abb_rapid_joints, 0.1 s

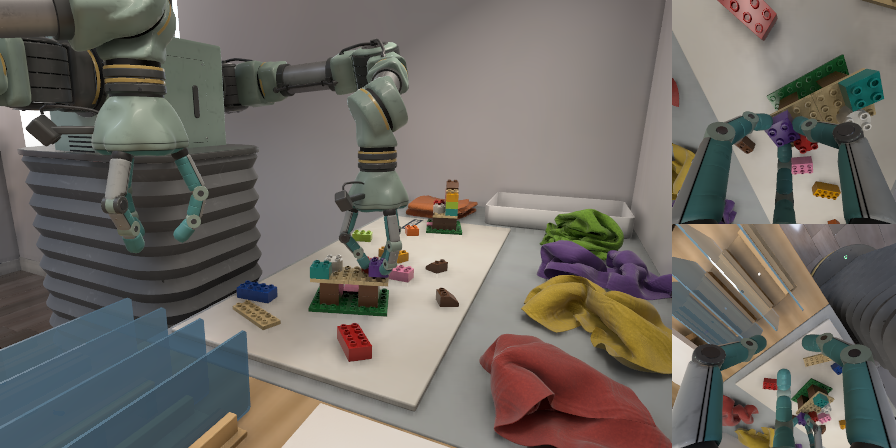R joints 87 63 -76 134 -126 123 99, 351 -282 190, 0 0 -100, -34 94 0, 47, tips 0 -31 146, 28 16 146, -27 16 147. L joints 97 11 -111 87 -108 84 -110, 514 11 91, 3 1 -100, -94 -34 -3, 28, tips 0 19 144, 21 -11 146, -21 -11 146. Torso joints 358. Base. Camera 758 -608 317, -45 86 -24, 89 46 0
T_ROB_R: MoveAbsJ [87.3,63.2,-76.0,134.2,-125.8,123.4,98.5], vmax, fine, tool0;
T_ROB_R: g_MoveTo 47.0;
T_ROB_R: Set_thumb [0.0,-31.3,146.3];
T_ROB_R: Set_index [27.7,15.8,146.2];
T_ROB_R: Set_middle [-27.2,15.6,146.7];
T_ROB_L: MoveAbsJ [96.9,10.6,-110.6,87.4,-108.3,84.5,-109.8], vmax, fine, tool0;
T_ROB_L: g_MoveTo 28.3;
T_ROB_L: Set_thumb [0.0,19.2,144.5];
T_ROB_L: Set_index [20.8,-11.4,145.7];
T_ROB_L: Set_middle [-20.8,-11.0,145.9];
Set_torso [358.2];
Set_base [0.0,0.0,0.0];

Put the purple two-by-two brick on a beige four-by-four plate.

T_ROB_R: g_MoveTo 47.1;
T_ROB_R: Set_thumb [0.0,-31.4,146.3];
T_ROB_R: Set_index [27.1,15.7,146.3];
T_ROB_R: Set_middle [-26.8,15.4,146.3];
T_ROB_L: MoveAbsJ [96.8,10.8,-110.7,87.4,-108.3,84.3,-109.9], vmax, fine, tool0;
T_ROB_L: g_MoveTo 13.3;
T_ROB_L: Set_thumb [0.0,9.6,139.7];
T_ROB_L: Set_index [-1.7,-4.6,134.7];
T_ROB_L: Set_middle [1.0,-4.4,135.8];
Set_base [0.0,-0.1,0.0];
